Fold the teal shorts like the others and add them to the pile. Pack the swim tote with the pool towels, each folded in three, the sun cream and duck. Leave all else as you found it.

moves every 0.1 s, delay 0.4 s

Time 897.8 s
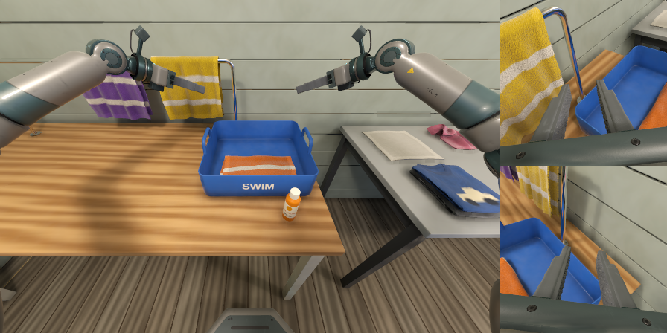C543 R549555417437547561570500572040e637554310 L454555415562547563571500430039e364548307 E500542

E500463
hold
hold
hold
hold
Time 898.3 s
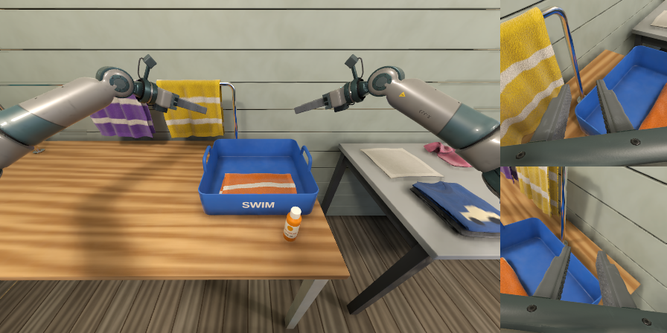C535 R549558416437547561570500572040e637557309 L454558415562547563571501430039e364551306 E500534

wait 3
B500503500
B500508500
B501516500
B502523501
B502531501
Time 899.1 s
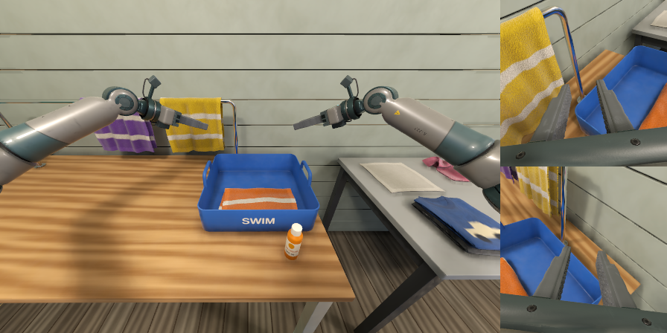C533 R549559416437547561570500572040e636557309 L454559414562547563571501430039e364552306 E500532

B502537501
B502543501
B503549501
B503555501
B504560501
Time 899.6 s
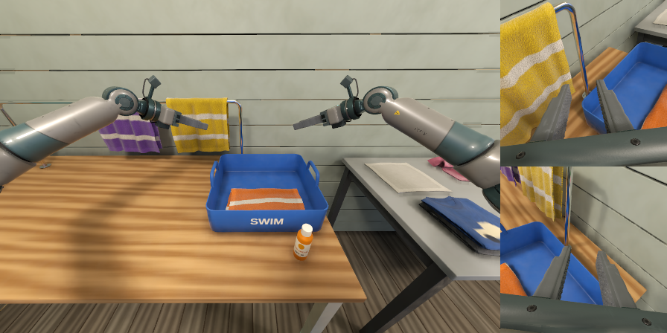C533 R549559416437547561570500572040e634557309 L454559414562547563571501430039e361552306 E500532

B504564502
B504567502
B504570502
B504573502
B504575502
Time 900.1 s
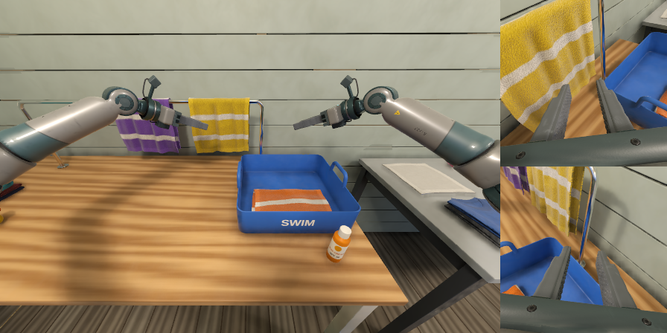C533 R549559416437547561570500572040e633557309 L454559414562547563571501430039e360552306 E500532

B504576502
B504576502
B504576502
B504575502
B505573502
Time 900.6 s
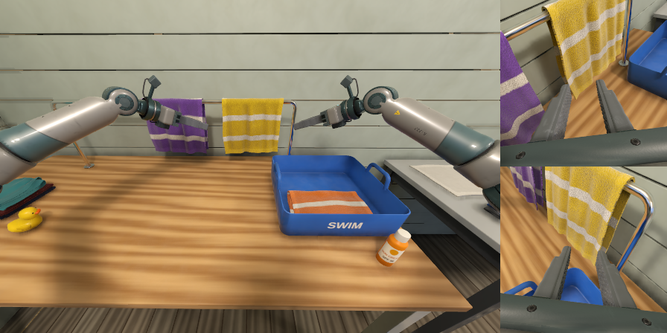C533 R549559416437547561570500572040e633557309 L454559414562547563571501430039e360552306 E500532

B504570502
B504567502
B504563502
B504559501
B503554501
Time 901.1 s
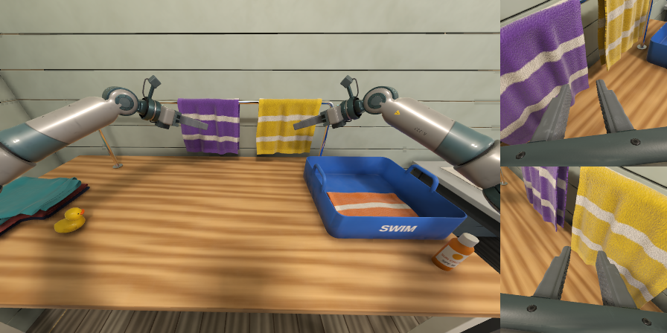C533 R549559416437547561570500572040e633557309 L454559414562547563571500430039e361552306 E500532

B502548501
B502542501
B502535501
B502529501
B501521501
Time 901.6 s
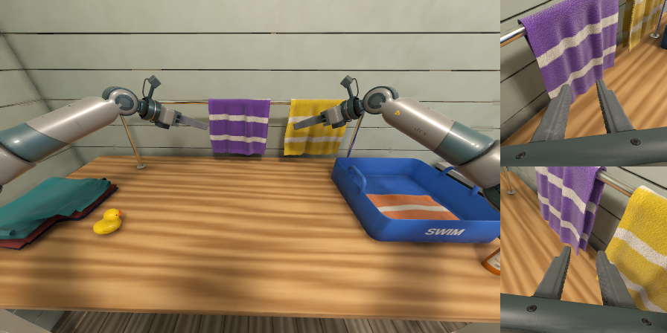C533 R549559416437547561570500572040e635557309 L454559414562547563571500430039e362552306 E500532

B501515500
hold
hold
hold
hold
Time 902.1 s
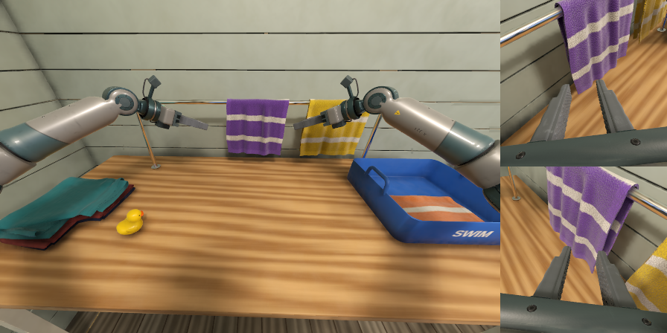C533 R549559416437547561570500572040e637557309 L454559414562547563571500430039e364552306 E500532

hold
hold
R499500503 L503499504
R500501508 L509499509
R500503515500501500500 L516499517500501500500
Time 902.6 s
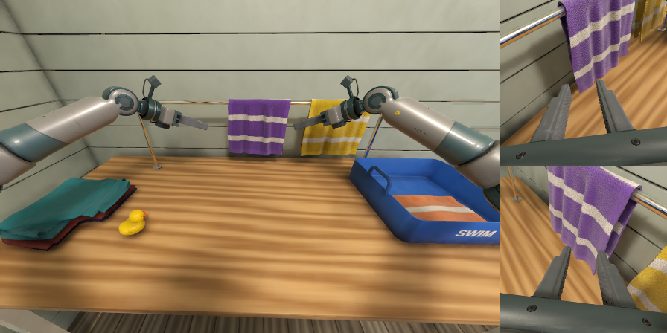C533 R549559416437547561570500572040e637557309 L454559414562547563571501430039e364552306 E500532

R499504520 L520500523
R498504523500502500500 L522500527500501500500
R497504524 L522501528
R496504524 L522501528500501500500
R496504524501501500500 L522501527
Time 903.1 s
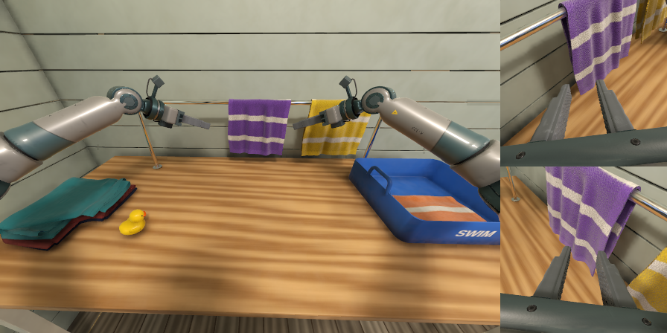C533 R549560419437547562570500572040e634558311 L457559418562547563571501429039e369552311 E500532

R495504524 L522501528
R494504524500502500500 L521501528e534499521
R493504523 L520501526e533499519
R492503521500501500500 L517501523e531499517
R492502516 L514501519
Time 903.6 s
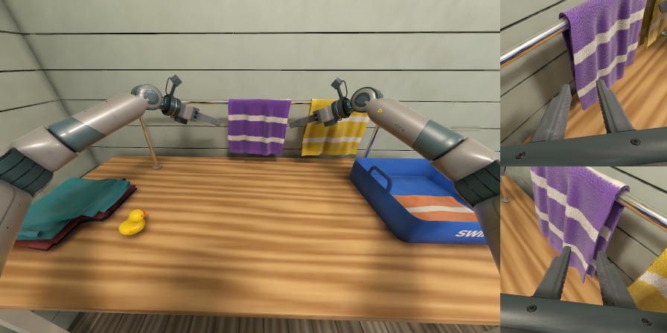C533 R547562430438547563571500571040e627559317 L467560431563547561570500428039e382552321 E500532

R494502512 L510501514
R496500506 L506500508
R498499502
hold
hold
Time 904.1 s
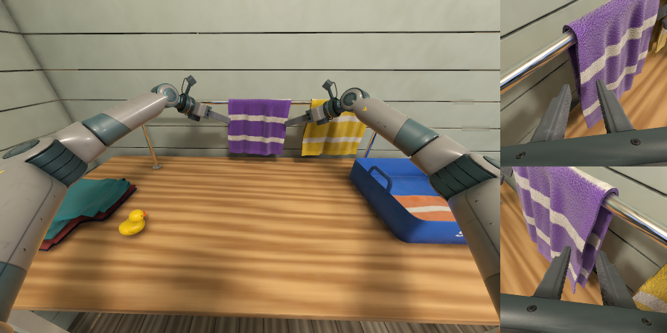C533 R544564439438547563572500570040e619559323 L475561441563547561570500428039e394552328 E500532

hold
R498499499 L503499498
R495499499 L506499498
R491499498 L510499498
R488499497501500500500 L513498498
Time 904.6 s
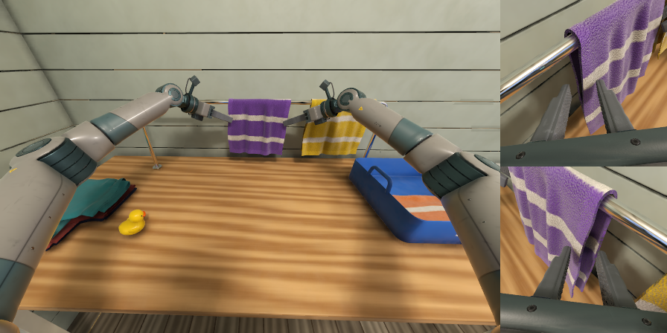C533 R544564441439547563572500570040e618559324 L476561443563547562570500428039e395552328 E500532

R486499497 L515498497500500499500e510498506
R485499497 L516498496e509497505
R486499498 L514499496
R487499497 L512500496
R490498498 L510499496
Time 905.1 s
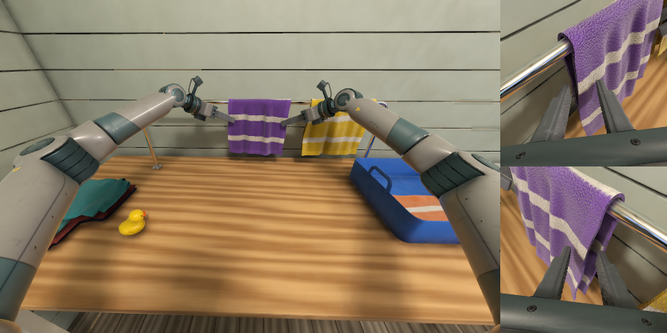C533 R540564440439547564572500570040e617559324 L480561443563547562570500428039e397552329 E500532

R492498498 L508498496
L505498497
hold
hold
hold
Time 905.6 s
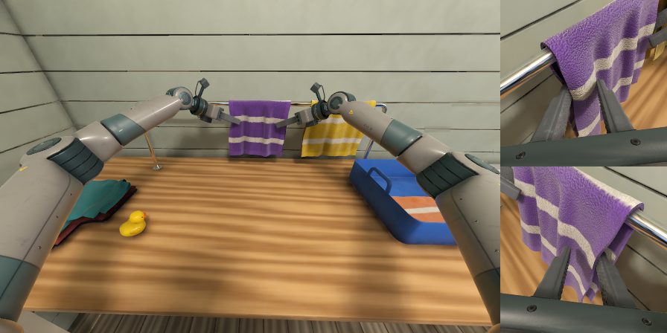C533 R535566440439547564572500570040e615559325 L485562442563547562570500428039e398552330 E500532

hold
hold
hold
hold
hold
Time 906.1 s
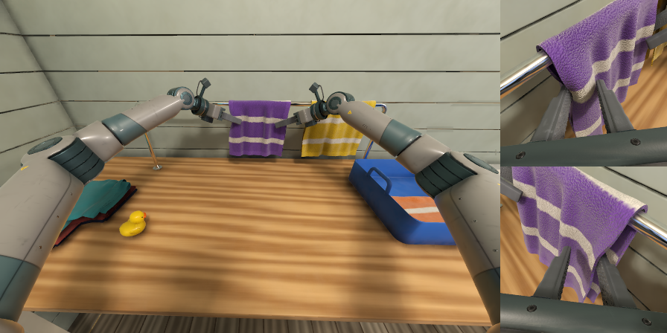C533 R535566440439547564572500570040e615559325 L486562442563547562570500428039e399552330 E500532

hold
hold
hold
hold
hold
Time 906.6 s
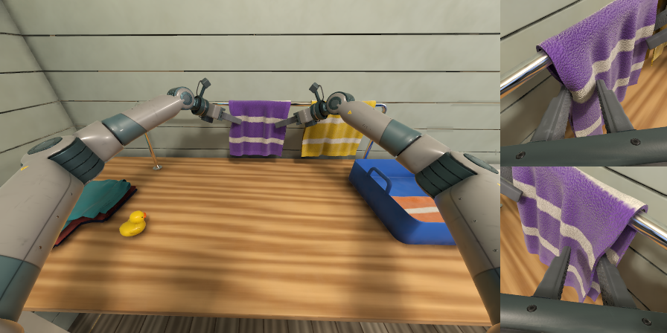C533 R535566440439547564572500570040e615559325 L486562442564547562570500428039e399552330 E500532

hold
hold
hold
hold
R500499500500500500487 L499500500500500500490
